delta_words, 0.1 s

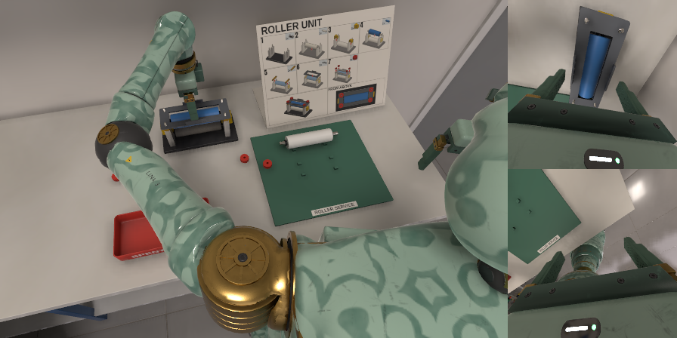R 426 517 325, 0 100 0, 99 0 -16, 110. L -170 583 578, 0 100 -1, -23 1 97, 95. Base. Camera 1584, 0 85 53, 100 0 0

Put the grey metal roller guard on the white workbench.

R right 0 L right 1 down 3 near 1
